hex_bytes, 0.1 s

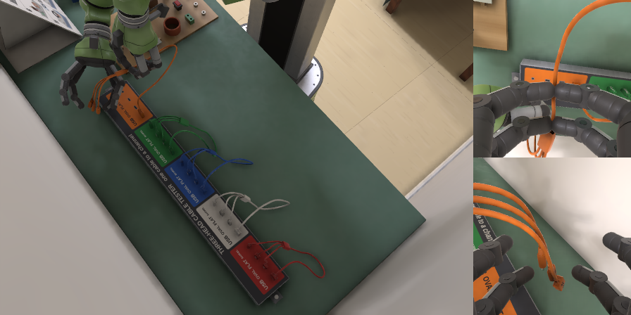R -278 893 471, -2 34 -94, -97 -22 -5, 87, tips 18 -46 147, 18 58 146, -18 28 146, -18 -28 147. L -175 838 539, -11 99 -11, 72 0 -70, 0, tips 18 8 132, 18 -5 132, -18 -6 132, -18 7 132. Base. Camera 980, 6 93 36, 100 -6 0

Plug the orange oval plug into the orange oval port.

80F7FF8048008008004EB800800800800800800800800800800800800800800800800800800FFF800800800800800800800800800800800800800800800
